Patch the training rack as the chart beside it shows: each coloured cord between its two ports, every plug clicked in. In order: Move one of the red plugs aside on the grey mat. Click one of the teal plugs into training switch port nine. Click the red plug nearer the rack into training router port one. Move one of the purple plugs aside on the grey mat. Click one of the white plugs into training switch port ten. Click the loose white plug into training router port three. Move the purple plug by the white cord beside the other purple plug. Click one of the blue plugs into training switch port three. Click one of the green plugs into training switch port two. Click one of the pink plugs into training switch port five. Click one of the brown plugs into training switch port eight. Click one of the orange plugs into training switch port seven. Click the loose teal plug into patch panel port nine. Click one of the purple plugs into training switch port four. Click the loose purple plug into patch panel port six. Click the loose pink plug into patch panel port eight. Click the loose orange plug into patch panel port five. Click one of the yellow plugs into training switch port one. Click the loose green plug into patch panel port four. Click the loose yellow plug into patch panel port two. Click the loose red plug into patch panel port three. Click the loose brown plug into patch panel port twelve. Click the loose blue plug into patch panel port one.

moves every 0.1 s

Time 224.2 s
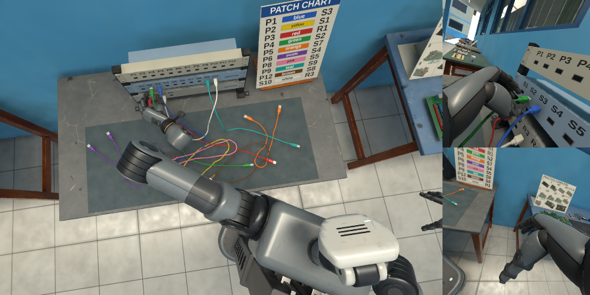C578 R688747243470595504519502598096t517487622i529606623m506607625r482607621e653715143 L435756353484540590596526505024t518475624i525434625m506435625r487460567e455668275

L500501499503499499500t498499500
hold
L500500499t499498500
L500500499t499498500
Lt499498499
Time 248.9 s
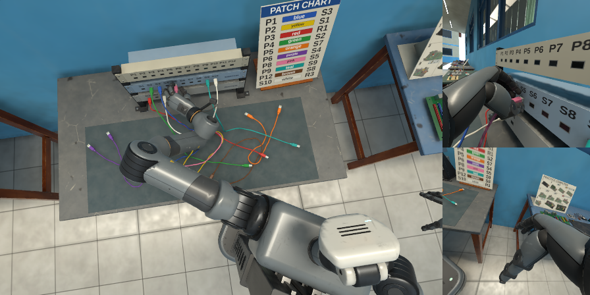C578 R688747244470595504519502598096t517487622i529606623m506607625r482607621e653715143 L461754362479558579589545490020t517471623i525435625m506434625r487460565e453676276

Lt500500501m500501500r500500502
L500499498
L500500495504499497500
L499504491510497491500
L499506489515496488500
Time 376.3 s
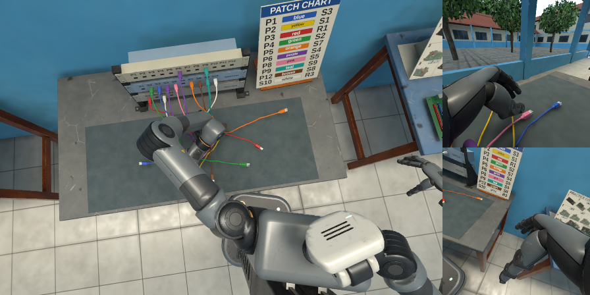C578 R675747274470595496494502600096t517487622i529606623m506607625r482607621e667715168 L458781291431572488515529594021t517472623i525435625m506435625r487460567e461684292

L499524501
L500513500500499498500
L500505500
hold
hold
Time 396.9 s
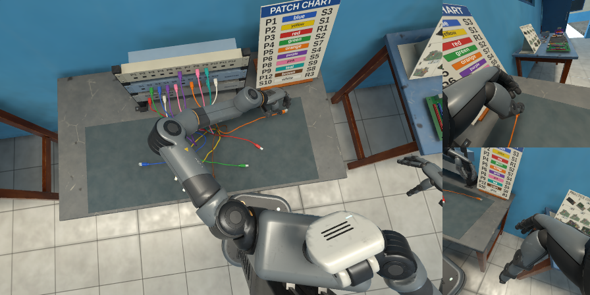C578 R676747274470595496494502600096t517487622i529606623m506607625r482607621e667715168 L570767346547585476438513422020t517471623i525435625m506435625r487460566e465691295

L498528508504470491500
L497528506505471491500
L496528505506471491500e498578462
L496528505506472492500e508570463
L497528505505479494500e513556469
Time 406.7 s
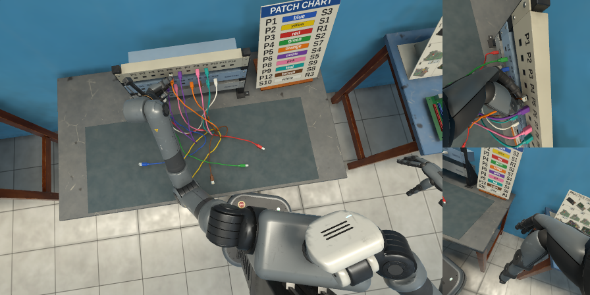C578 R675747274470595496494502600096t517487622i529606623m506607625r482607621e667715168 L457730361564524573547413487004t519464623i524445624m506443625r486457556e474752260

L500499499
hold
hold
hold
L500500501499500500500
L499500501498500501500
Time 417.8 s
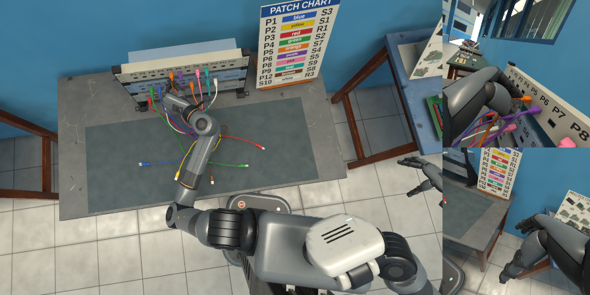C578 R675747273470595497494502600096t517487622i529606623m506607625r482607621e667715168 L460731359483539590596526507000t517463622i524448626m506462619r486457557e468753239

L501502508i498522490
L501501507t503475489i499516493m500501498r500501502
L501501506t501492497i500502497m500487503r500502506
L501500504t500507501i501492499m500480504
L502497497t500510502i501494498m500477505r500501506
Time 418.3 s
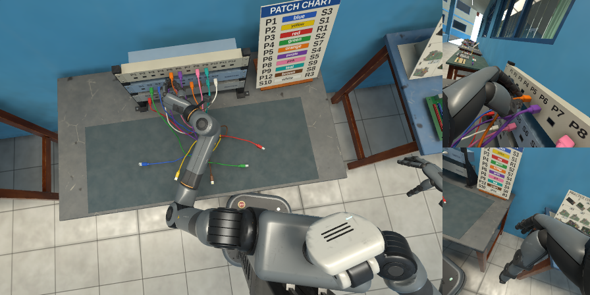C578 R676747274470595496494502600096t517487622i529606623m506607625r482607621e667715168 L461731359483539590596526506004t517465622i524442625m506446622r487459562e468753239

L502493488500502500500t500511502i501488499r500501505
R500500500 L501488475499509500500t500506501
R499499499 L500484467498517500500t500501500i500496500e480483450
R499499499 L500482466497523501500i500501501e475472441
L500482469497526501500e478465440
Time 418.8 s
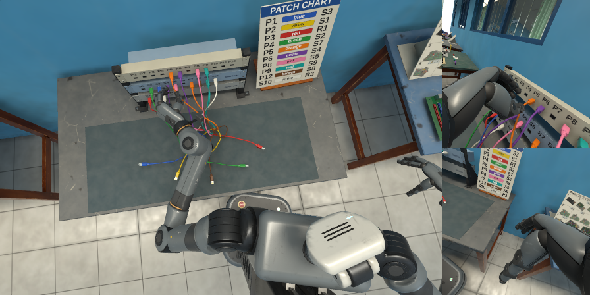C578 R675747274470595496494502600096t517487622i529606623m506607625r482607621e667715168 L462725346504542591595526484021t517472624i525434624m506435625r487460566e461747220

L500481473497527501500e480458443
L500479475497527502500e481448447
L499477476498526502500e482436453
R501500499 L499477478498525502500
L500482484499519501500
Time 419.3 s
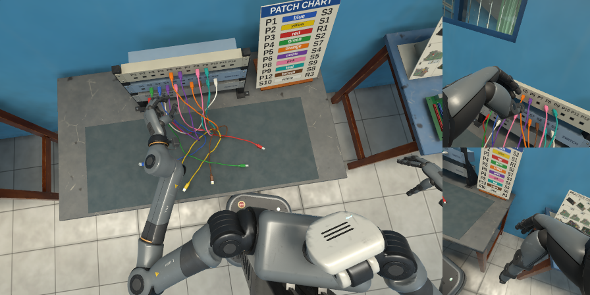C578 R675747274470595496494502600096t517487622i529606623m506607625r482607621e667715168 L462713331547547575573528437020t517472624i525435625m506435625r487460566e451716193

R500500500 L499488490499513500500
L498492494499509500500e498472492
L498492494499509501500e501486494
L497491493499508501500e502493495
L498491492499508501500e502497497
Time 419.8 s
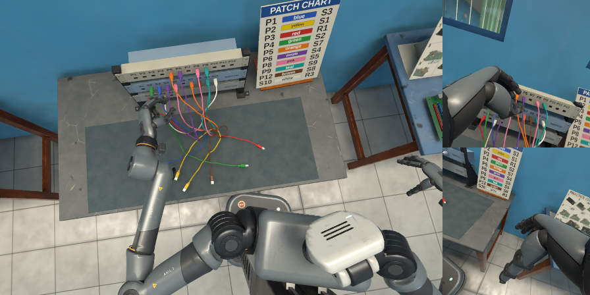C578 R675747274470595496494502600096t517487622i529606623m506607625r482607621e667715168 L462708326558549565560527425020t517472624i525435625m506435625r487460566e450701188

L499492492499510501500e501499498
L500491492499511501500e500502501
L501490491499511501500e500508503
L501489491499511501500
L500489488499513501500e500531513
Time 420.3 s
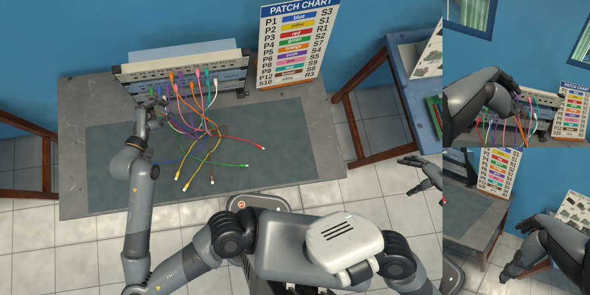C578 R675747274470595496494502600096t517487622i529606623m506607625r482607621e667716168 L462703321569551552544527414020t517472624i525435625m506435625r487460566e450705188

L498488481499519502500e501545521
L497491476499525502500e499541525
L497502475499527503500e496525525
L498515477500527503500e495514522
L498524482500527503500
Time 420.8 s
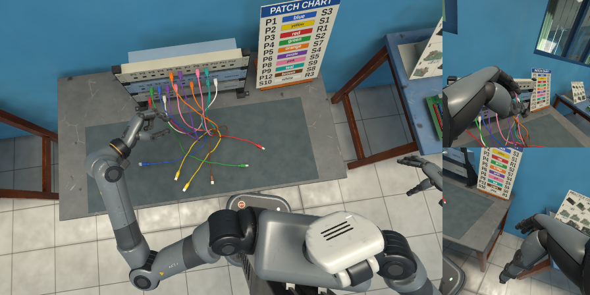C578 R675747274470595496494502600096t517487622i529606623m506607625r482607621e667715168 L462704308582554517501529404020t517472624i525435625m506435625r487460566e450721199

L498529488500527503500
L499532491500527504500
L499534492500527504500
L499533492500527503500
L500531492500526503500e490494526
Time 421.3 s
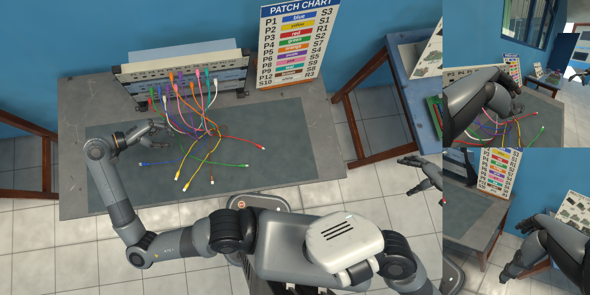C578 R675747274470595496494502600096t517487622i529606623m506607625r482607621e667715168 L461721301578559477453529416020t517472624i525435625m506435625r487460566e446724214

L501532491501526503500e489489524
L501531491502526503500
L501531491502526503500
R500500500 L501532492502526503500e494492526
L502531492502526503500e492483524
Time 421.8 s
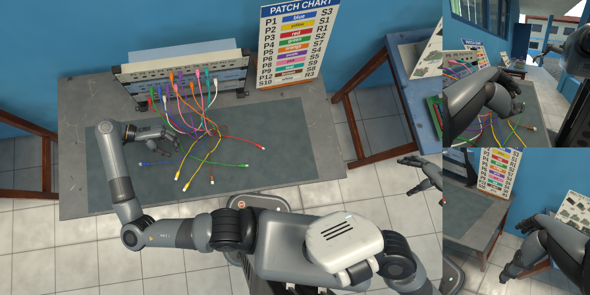C578 R675747274470595496494502600096t517487622i529606623m506607625r482607621e667716168 L461739295556563446418529450020t517472624i525435625m506435625r487460566e442721227

L502531492503526502500e491475523
L503532493503526502500e490465528
L503532494503526502500e493464531
L502532494503526501500e498471534
L501533495503526501500e502479535
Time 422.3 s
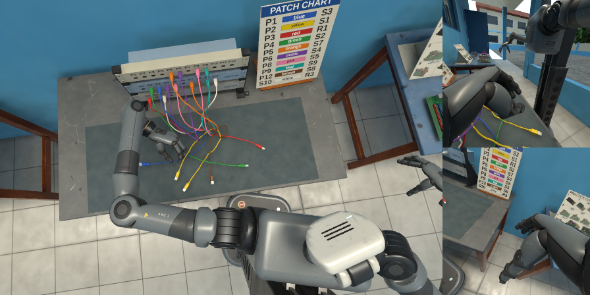C578 R675747274470595496494502600096t517487622i529606623m506607625r482607621e667715168 L461757291523567430404529497020t517472624i525435625m506435625r487460566e438705243

L501533495503525500500e504485533
L502534496504525500500e506494531
L502534497504526500500e508501529
L503533498503526500500e510507528
L503533499502525499500e510510522
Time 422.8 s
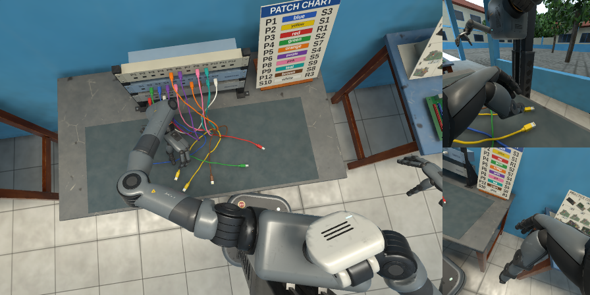C578 R675747274470595496494502600096t517487622i529606623m506607625r482607621e667715168 L461775289489571431415529543020t517472624i525435625m506435625r487460566e442703260

L503532499502523499500e510513519
L502530500502516500500e509512515
L501525500502509500500e507509511
L500517500e505506508
L500508500e502501504
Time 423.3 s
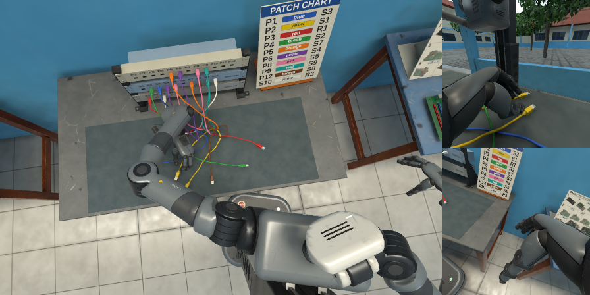C578 R675747274470595496494502600096t517487622i529606623m506607625r482607621e667715168 L461788289476573436426529561020t517472624i525435625m506435625r487460566e446709268

L500503500e501500503
hold
hold
hold
hold
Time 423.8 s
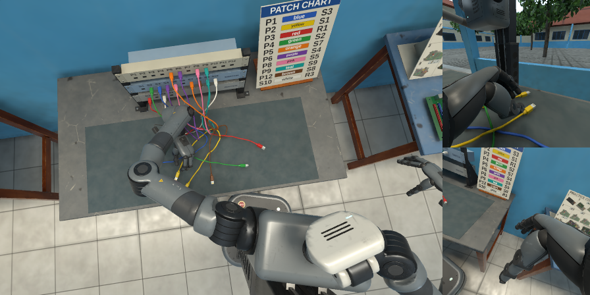C578 R675747274470595496494502600096t517487622i529606623m506607625r482607621e667715168 L461789289476573436426529561020t517472624i525435625m506435625r487460566e446709268

hold
hold
hold
L497503494501499500500
L493508488502499499500
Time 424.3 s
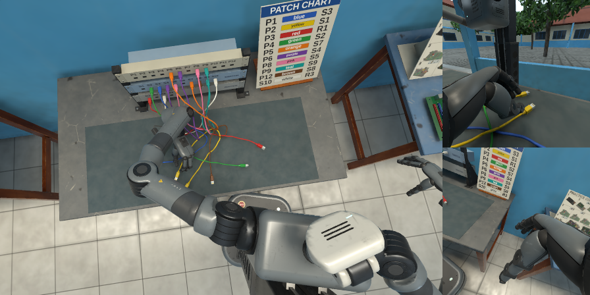C578 R676747274470595496494502600096t517487622i529606623m506607625r482607621e667715168 L461789287477574437425528560020t517472624i525435625m506435625r487460566e446709268

L491514485502498499500
L491518485502497499500
L493519489502498499500
L497517495
L499513498
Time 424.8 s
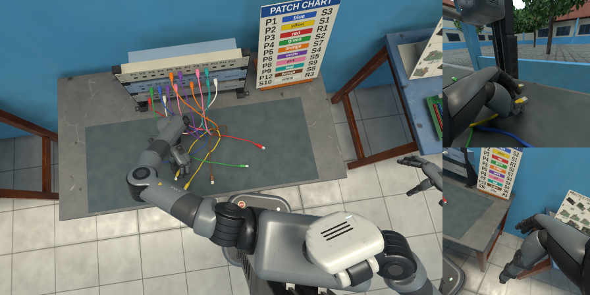C578 R675747274470595496494502600096t517487622i529606623m506607625r482607621e667715168 L457799282480576438424528559020t517472623i525435625m506435625r487460566e445711265

L500508499
hold
hold
Lt497502501
hold
Lt497500501i500504500m500503500
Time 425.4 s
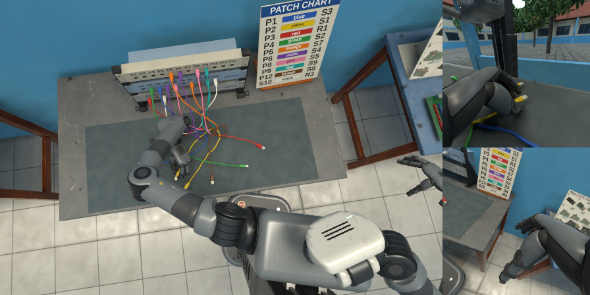C578 R676747274470595496494502600096t517487622i529606623m506607625r482607621e667715168 L457799282479576439424527559019t519470623i525435625m506435625r487460566e445712265

Lt498496500i499506500m500505500
L499504498i499506500m500505500
Lt498495500i499506500m500505500
Lt498495500i499506500m500505500
Lt498495500i499507500m500505500
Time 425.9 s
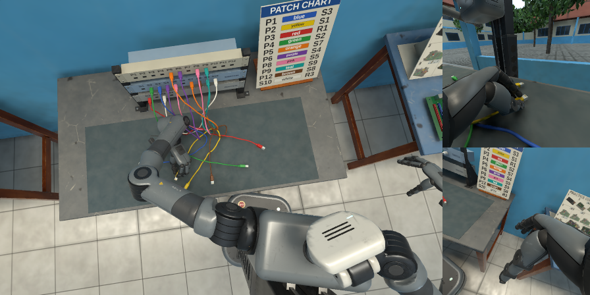C578 R676747274470595496494502600096t517487622i529606623m506607625r482607621e667715168 L457799282479576439424527559008t519466624i524443625m506441625r487460566e445712265

Lt498500499m500506499
Lt499494498i500504498m500502499
L499504498t499487496i500506497m500505497r500500498
Lt500480493i499508496m500507496r500500497
Lt501481493i499510495m500508496r500500497
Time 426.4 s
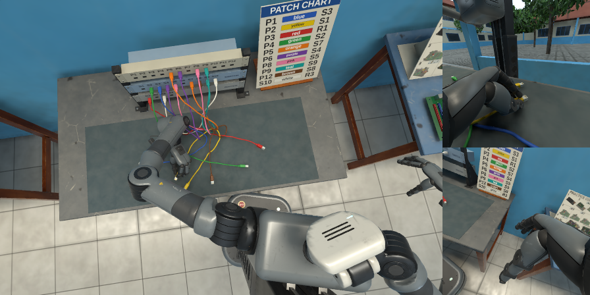C578 R676747274470595496494502600096t517487622i529606623m506607625r482607621e667715168 L457799282480576438424528559005t518464624i524444625m506441624r487460564e445712265

Li499511496r500500497
Lt502483494r500500497
Lr500500497
hold
Li499512495r500500497
hold
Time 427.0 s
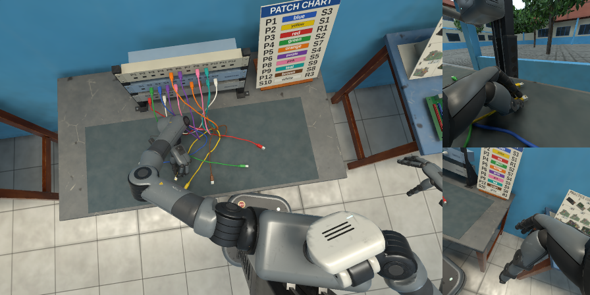C578 R676747274470595496494502600096t517487622i529606623m506607625r482607621e667715168 L457799282480576438424528559005t518464623i524444626m506441624r487460560e445712265

hold
Lr500499499
Le499507492
Le499514488
L499504498t502484494r500499499e500515487
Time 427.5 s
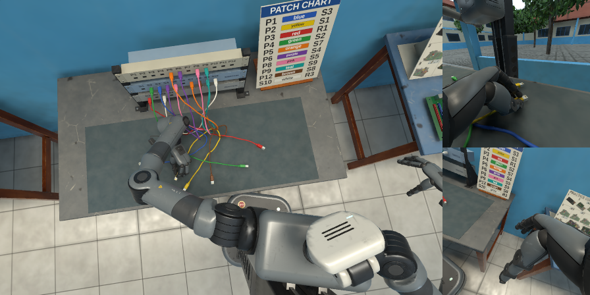C578 R676747274470595496494502600096t517487622i529606623m506607625r482607621e667716168 L457799282480576438424528559005t518464623i524444625m506442624r487459557e445715263

Le501516487
Le502517487
L499500498e500511488
L499490498e496499491
L499478499500497501500e492486492
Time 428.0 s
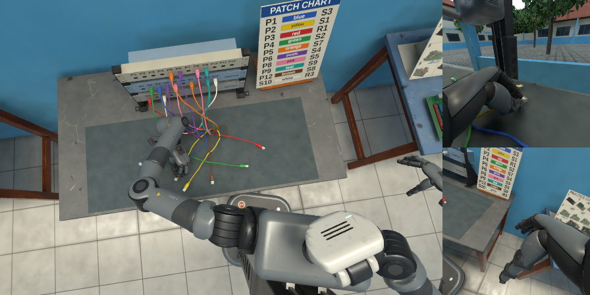C578 R675747274470595496494502600096t517487622i529606623m506607625r482607621e667716168 L457796281480576438424528559002t519463623i524449624m506441625r487458557e445720257

L498468500500487500500t501489497i500505498m500508497r500499500e489476491
L498464500500479500500t501488496
L498465500500475500500t501486496m500509496
L497467500500473499500t501484494i500504498m500510495
L497468500499472499500
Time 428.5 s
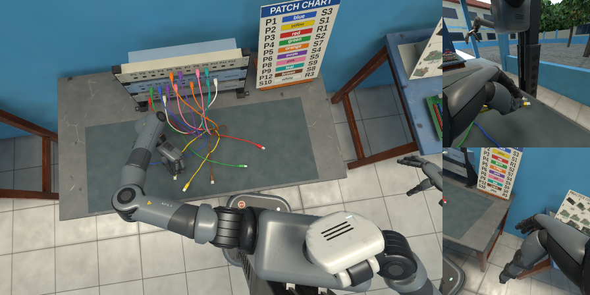C578 R675747274470595496494502600096t517487622i529606623m506607625r482607621e667715168 L457778281506576435407527523001t519462623i524449623m506441625r486457557e439704250

L497468501499472499500t500485495m500511495
L497468502500472499500
L497471503500475499500
L497479504500481499500
L497486504500486499500
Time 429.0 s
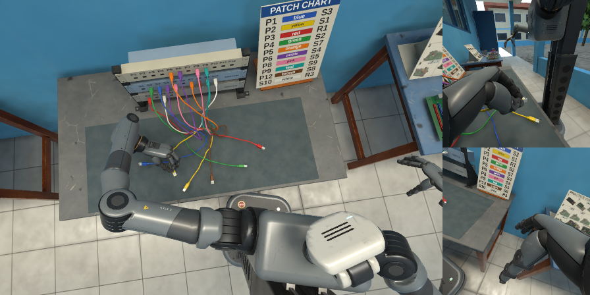C578 R676747274470595496494502600096t517487622i529606623m506607625r482607621e667715168 L456764283534575444406528481001t519462623i524449623m506441625r486457557e438683245

L498489503499489499500t500487495i500503499e502487498
L500490503499490499500t499491496i500501500m500509495e499498487
L499489503500489499500e497503479
L496485504500485499500e496505473
L494481506500481500500t500489497m500509496e496507464
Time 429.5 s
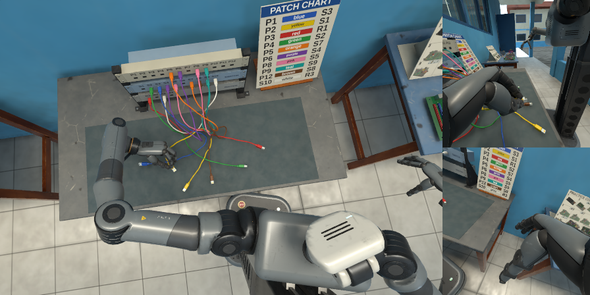C578 R676747274470595496494502600096t517487622i529606623m506607625r482607621e667715168 L455757286547575453413528459002t519463623i524449624m506441624r486457557e438681237

L493478508500478500500e497512457
L491476511500475499500i500501500e499517455
L491476513500473499500e502520455
L491478514500472499500t500489496i500502499e506521456
L490481514500473499500t500487495i500503499m500511495e508523460
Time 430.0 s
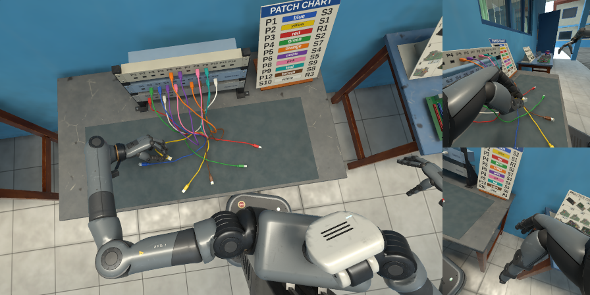C578 R675747274470595496494502600096t517487622i529606623m506607625r482607621e667715168 L451745293564574480443528423002t519463623i524448624m506441625r486457557e438689214

L490484514500473499500t500489496i500502499m500510495e510521466
L491487515500473499500t500490497i500501500e512519467
L490489515501472500500t500488496i500502499e514521469
L489491517501473500500t500486495i500503499m500511495e514522474
L488495520501473499500t500485494i500504498m500512494e513520480
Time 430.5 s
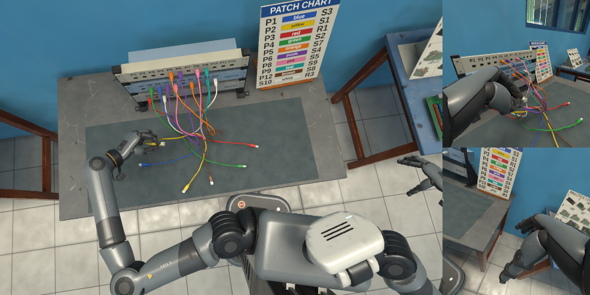C578 R675747274470595496494502600096t517487622i529606623m506607625r482607621e667715168 L445739303566574514488529405002t519463623i524448624m506441625r486457557e445700197

L488501523500472499500e512518484
L488508526500472500500e509513489
L488513527500472500500e507508491
L489516525500472501500e503497494
L491515521501476501500e499485496
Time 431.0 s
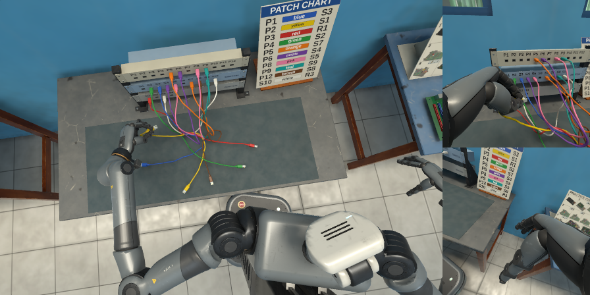C578 R675747274470595496494502600096t517487622i529606623m506607625r482607621e667715168 L437744317551573544536528411001t519462623i524449624m506441625r486457557e449705191

L495509514501483501500e496479500
L496506510500486501500e497484500
L498505508500488501500e500500500
L499503508501489500500e505522499
L498502511501485500500e518562500
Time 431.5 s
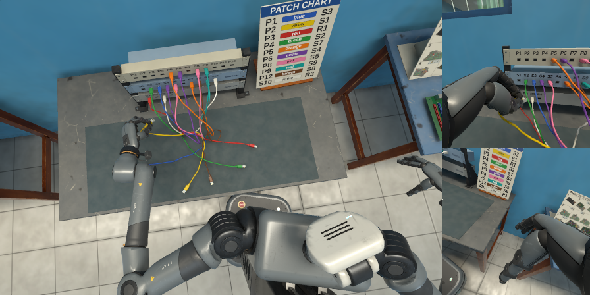C578 R676747274470595496494502600096t517487622i529606623m506607625r482607621e667716168 L435746323539573556556529423001t519462623i524449624m506441625r486457557e449704191

L495500516501479500500t499489496i500501500m500511494
L494498521501474500500t499490497m500511495
L495498524500473500500t499488496m500511494
L496501525500472501500t500486495i500502499m500512494
L495505526500472501500t500484494i500503499
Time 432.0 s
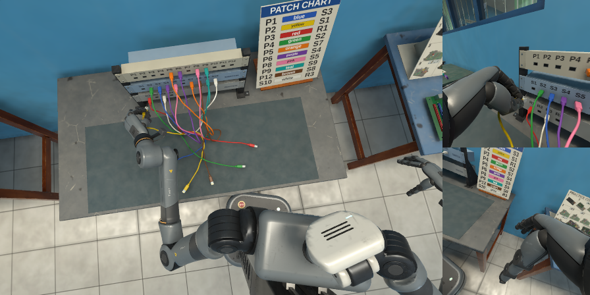C578 R676747274470595496494502600096t517487622i529606623m506607625r482607621e667715168 L432745336509572569586530458002t519463623i524448624m506442624r486457557e466747207

L495509527500472500500
L496513527500473501500
L497514527500478501500
L497512526500486501500
L497509520500493501500t499488496i500501500m500511495
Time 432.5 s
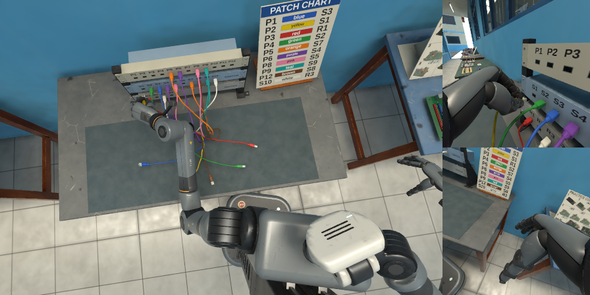C578 R676747274470595496494502600096t517487622i529606623m506607625r482607621e667715168 L430751351483572568595530493001t519463623i524449624m506442624r486457557e480760234

L498506512t498490497i500499500m500510495
L498503505
hold
hold
hold
hold
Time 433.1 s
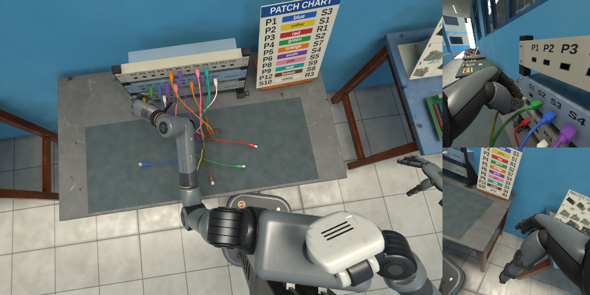C578 R675747274470595496494502600096t517487622i529606623m506607625r482607621e667715168 L429752353482571568595530494002t519463624i524447624m506442624r486457557e480760238

hold
hold
L499500500
hold
hold
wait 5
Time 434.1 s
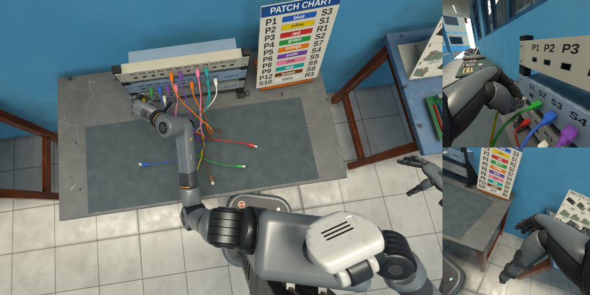C578 R675747274470595496494502600096t517487622i529606623m506607625r482607621e667715168 L429752353482571568595530494002t519463624i524447624m506442624r486457557e480760238

L500500501503503504500
L499501503507506507500
L499501503510508508500t498488496i500501500
L499500503510509508500t498489496
L499501503507507506500t498487495i500502499
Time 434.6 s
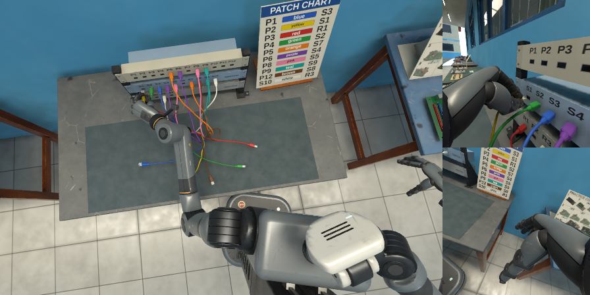C578 R675747274470595496494502600096t517487622i529606623m506607625r482607621e667715168 L429752354482561578590542488002t519463624i524448624m506442624r486457557e481761232

L499501502504504504500t499486495i500502499m500511495
L500500501503502502500t498489497i500501500m500509496
Lt498489496
hold
hold
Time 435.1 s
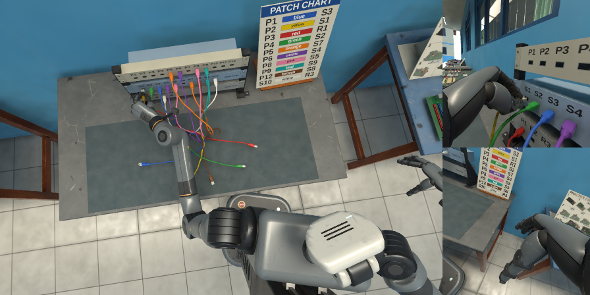C578 R675747274470595496494502600096t517487622i529606623m506607625r482607621e667715168 L428752355483556581588546486002t519463623i524448624m506442624r486457557e482761231

hold
hold
hold
L501500500502501501500
L502500500503502501500
L501500501
